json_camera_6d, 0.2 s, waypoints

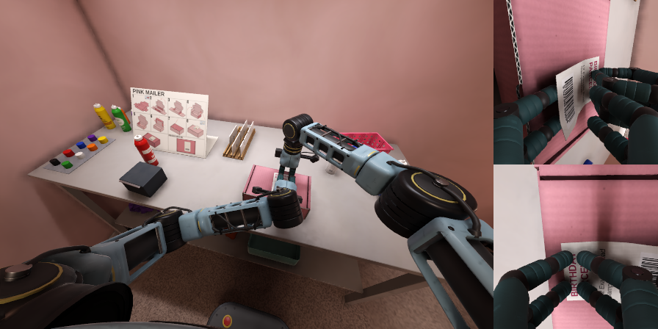R 152 41 646, 1 68 73, -28 70 -65, 3, tips 19 -10 129, 19 9 129, -19 9 129, -19 -12 129. L 128 84 573, 21 -5 98, 18 -98 -9, 27, tips 19 21 131, 19 -22 131, -19 -21 131, -19 21 131. Base. Head 14 45. Camera 573, 0 -71 -71
{"right": {"position": [0.152, 0.041, 0.646], "rotation": [0.960, 0.199, -0.197, -0.280, 0.704, -0.652], "gripper": 0.003, "thumb": [0.019, -0.010, 0.129], "index": [0.019, 0.009, 0.129], "middle": [-0.019, 0.009, 0.129], "ring": [-0.019, -0.012, 0.129]}, "left": {"position": [0.128, 0.084, 0.573], "rotation": [-0.961, -0.196, 0.193, 0.182, -0.979, -0.087], "gripper": 0.027, "thumb": [0.019, 0.021, 0.131], "index": [0.019, -0.022, 0.131], "middle": [-0.019, -0.021, 0.131], "ring": [-0.019, 0.021, 0.131]}, "base": [0.000, 0.000, 0.000], "head": [0.249, 0.780]}

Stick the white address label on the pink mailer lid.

{"right": {"position": [0.153, 0.041, 0.647], "rotation": [0.960, 0.200, -0.196, -0.280, 0.705, -0.651], "gripper": 0.002, "thumb": [0.019, -0.010, 0.130], "index": [0.019, 0.008, 0.129], "middle": [-0.019, 0.007, 0.129], "ring": [-0.019, -0.008, 0.129]}, "left": {"position": [0.130, 0.081, 0.576], "rotation": [-0.962, -0.195, 0.192, 0.182, -0.980, -0.086], "gripper": 0.029, "thumb": [0.019, 0.022, 0.131], "index": [0.019, -0.023, 0.131], "middle": [-0.019, -0.022, 0.131], "ring": [-0.019, 0.022, 0.131]}, "base": [0.000, 0.000, 0.000], "head": [0.247, 0.780]}
